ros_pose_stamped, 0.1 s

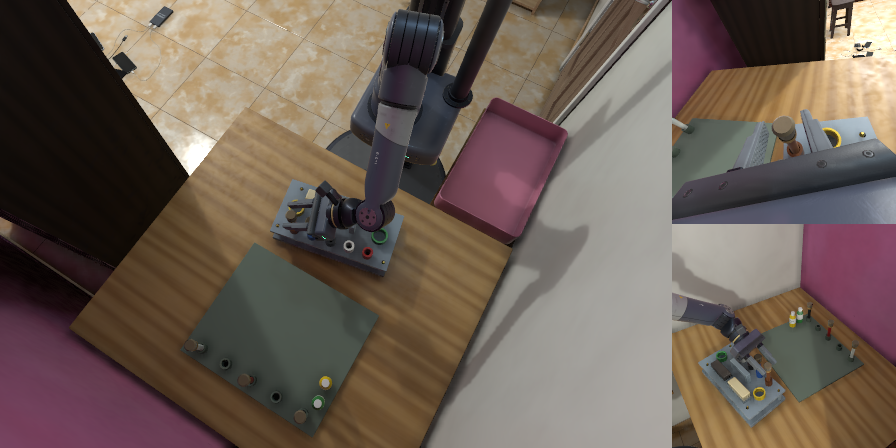R 537 -82 167, 23 -84 -50, -96 -27 1, 44. Base. Camera 824 168 1116, -31 -14 -94, -44 90 1
pose: {position: {x: 0.5369, y: -0.0825, z: 0.1669}, orientation: {x: 0.693, y: -0.520, z: 0.395, w: 0.307}}
gripper: {position: 0.0444}
base: {forward: 0.0000, left: 0.0000, turn_left: 0.000}

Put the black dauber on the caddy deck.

pose: {position: {x: 0.5377, y: -0.0819, z: 0.1713}, orientation: {x: 0.693, y: -0.520, z: 0.395, w: 0.306}}
base: {forward: -0.0001, left: -0.0001, turn_left: 0.000}
